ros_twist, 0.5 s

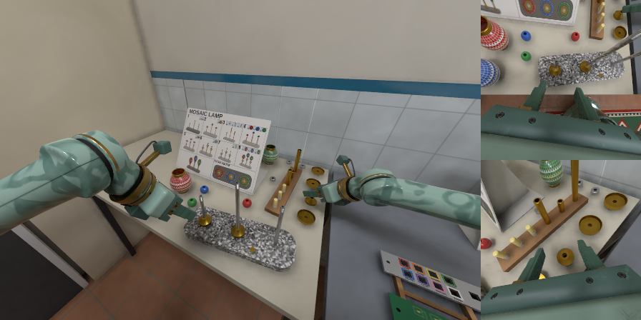R 604 -337 62, 71 20 -67, 28 -96 1, 64. L 494 88 161, 33 -37 -87, -73 -69 1, 54. Base. Head -8 32. Camera 215 -13 462, 84 -12 -53, -14 -99 0

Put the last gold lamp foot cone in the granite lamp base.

right_twist: {linear: {x: 0.003, y: -0.002, z: -0.031}, angular: {x: 0.00, y: 0.00, z: 0.00}}
right_gripper: {position: 0.064}
left_twist: {linear: {x: 0.001, y: -0.001, z: 0.000}, angular: {x: 0.01, y: 0.00, z: 0.00}}
left_gripper: {position: 0.054}
cmd_vel: {linear: {x: 0.000, y: 0.000}, angular: {z: 0.000}}
head: {pan: 0.00, tilt: 0.00}
